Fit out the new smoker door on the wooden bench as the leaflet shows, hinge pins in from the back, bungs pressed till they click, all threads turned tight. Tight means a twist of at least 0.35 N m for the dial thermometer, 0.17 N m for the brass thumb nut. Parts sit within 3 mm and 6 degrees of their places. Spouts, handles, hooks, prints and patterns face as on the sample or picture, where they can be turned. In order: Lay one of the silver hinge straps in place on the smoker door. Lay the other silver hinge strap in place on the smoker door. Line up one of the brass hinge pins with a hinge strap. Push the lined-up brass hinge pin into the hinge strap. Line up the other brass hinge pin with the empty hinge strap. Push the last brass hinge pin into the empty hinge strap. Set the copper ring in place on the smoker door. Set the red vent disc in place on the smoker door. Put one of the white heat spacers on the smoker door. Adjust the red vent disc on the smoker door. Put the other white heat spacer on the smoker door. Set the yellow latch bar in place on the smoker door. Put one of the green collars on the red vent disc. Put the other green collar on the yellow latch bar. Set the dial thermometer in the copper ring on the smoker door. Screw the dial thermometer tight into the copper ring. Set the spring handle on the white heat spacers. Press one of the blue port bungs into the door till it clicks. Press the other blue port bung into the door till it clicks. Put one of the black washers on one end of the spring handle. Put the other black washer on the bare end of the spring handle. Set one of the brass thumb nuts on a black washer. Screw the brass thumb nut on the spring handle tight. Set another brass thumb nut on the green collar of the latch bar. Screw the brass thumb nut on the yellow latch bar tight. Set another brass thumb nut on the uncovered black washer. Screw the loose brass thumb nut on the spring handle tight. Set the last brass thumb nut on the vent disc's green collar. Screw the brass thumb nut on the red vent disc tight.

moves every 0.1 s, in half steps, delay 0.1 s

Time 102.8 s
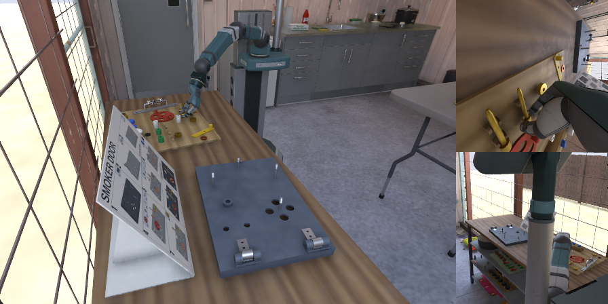C533 R449640554432573498538532413005t515532625i515560627m507544574e513562652

Rt502518494i503484493m500500497
Rt502519493i503483493m500500497
Rm500500497
Rm500500497
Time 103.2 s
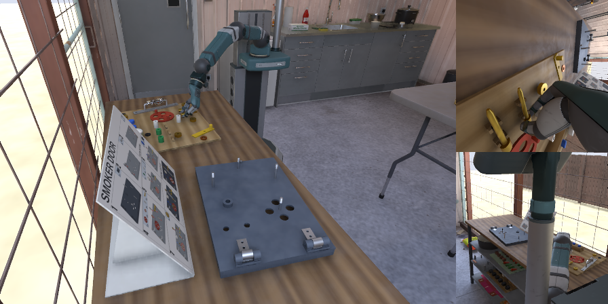C533 R449640555432573498538532413003t515533624i516558626m507544571e513563652

Rt502517494m500500497
hold
Rm500500497
hold
R500498502
R500492502m500500497
R500488502t502515495i503486495
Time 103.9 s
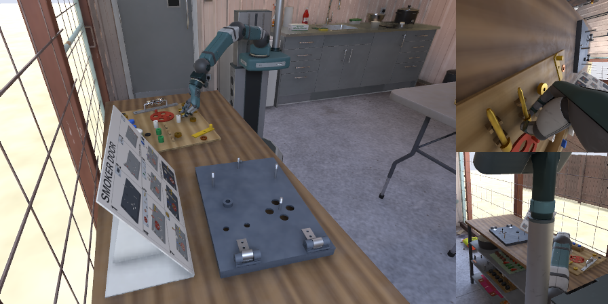C533 R449640555432573498538533413003t515533624i516558626m507544566e513562652

R500488502t501510497i501491497m500500497
R500492500t501508498i501493498m500501498
Rm500501499
hold
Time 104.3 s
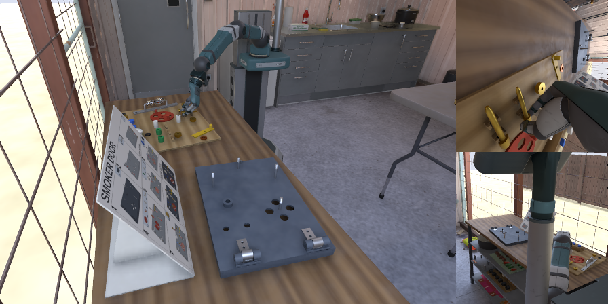C533 R449638555432573498538533413004t516533624i516559626m507545562e513561652

R500498500
hold
hold
R500480500
R500456500
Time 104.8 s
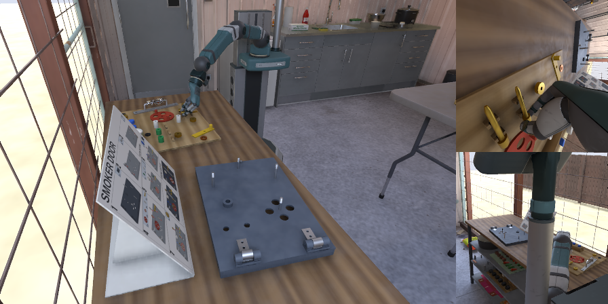C533 R448638555432573498538533413004t516533624i516560626m507545562e513561652

R500432502
R500420500t500510497i501490496
R500434500t501512497i502488496
R500460500t501513496i502487495
